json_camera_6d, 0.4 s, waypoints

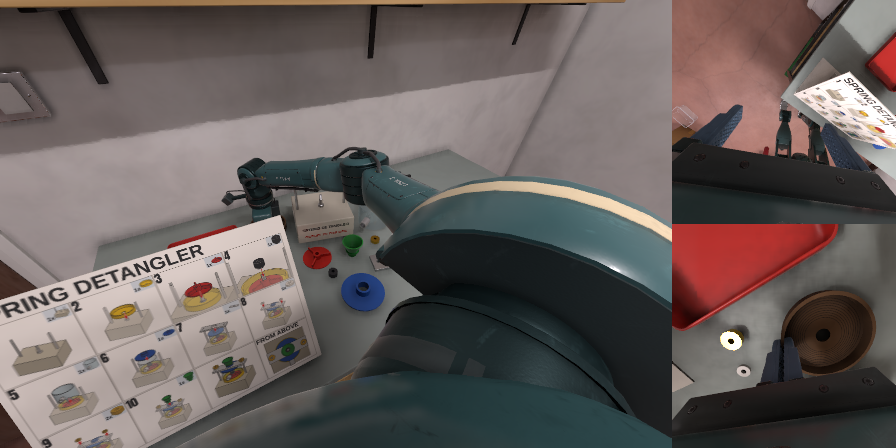R -199 35 754, 0 75 66, -23 -64 73, 3. L -482 114 113, 0 75 66, 63 -52 58, 110. Base. Head -51 41. Camera 550, 0 -75 -66
{"right": {"position": [-0.199, 0.035, 0.754], "rotation": [-0.974, 0.146, -0.174, -0.226, -0.640, 0.734], "gripper": 0.003}, "left": {"position": [-0.482, 0.114, 0.113], "rotation": [-0.779, -0.415, 0.470, 0.627, -0.516, 0.584], "gripper": 0.110}, "base": [0.000, 0.000, 0.000], "head": [-0.893, 0.723]}

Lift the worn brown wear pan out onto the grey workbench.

{"right": {"position": [-0.201, 0.039, 0.758], "rotation": [-0.974, 0.144, -0.176, -0.227, -0.644, 0.731], "gripper": 0.000}, "left": {"position": [-0.482, 0.114, 0.113], "rotation": [-0.779, -0.415, 0.470, 0.627, -0.516, 0.584], "gripper": 0.110}, "base": [0.000, 0.000, 0.000], "head": [-0.890, 0.722]}
